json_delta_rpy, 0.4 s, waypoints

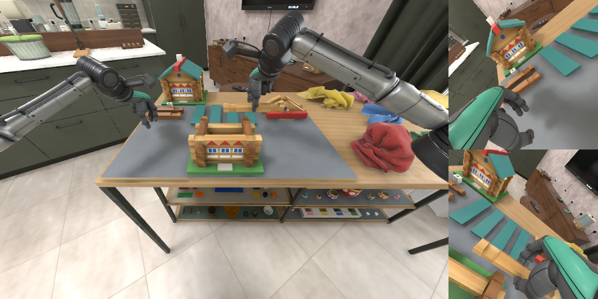R 663 -97 147, 1 1 -100, 100 0 1, 19, tips 15 28 124, 23 62 125, 7 63 125, -10 42 56, -22 41 51. L 676 273 74, -1 -1 -100, -100 0 1, 32, tips 14 -23 124, 24 -71 126, 6 -70 125, -10 -40 66, -21 -39 60. Base. Head 0 29. Camera 199 0 376, 73 0 -68, 0 -100 0

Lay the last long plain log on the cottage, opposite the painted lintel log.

{"right": {"position": {"x": -36.6, "y": 83.3, "z": 9.3}, "rotation": {"roll": 0.1, "pitch": 0.2, "yaw": 0.1}, "grip": 0.04, "thumb": {"thumb_x": 2.0, "thumb_y": 16.0, "thumb_z": -4.0}, "index": {"index_x": -1.1, "index_y": -9.0, "index_z": -2.8}, "middle": {"middle_x": -0.4, "middle_y": -7.3, "middle_z": -3.0}, "ring": {"ring_x": -0.6, "ring_y": 0.9, "ring_z": -0.4}, "little": {"little_x": 0.3, "little_y": 0.1, "little_z": -0.4}}, "left": {"position": {"x": -0.2, "y": 0.1, "z": 0.2}, "thumb": {"thumb_x": 0.1, "thumb_y": -0.1, "thumb_z": 0.0}, "index": {"index_x": 0.0, "index_y": -0.1, "index_z": 0.0}, "middle": {"middle_x": 0.0, "middle_y": -0.1, "middle_z": 0.0}, "ring": {"ring_x": 0.0, "ring_y": -0.1, "ring_z": 0.0}, "little": {"little_x": 0.2, "little_y": 0.1, "little_z": 0.0}}, "base": {"forward": -0.1, "left": 0.0, "turn_left": 0.0}, "head": {"pan": -0.1, "tilt": 0.1}}
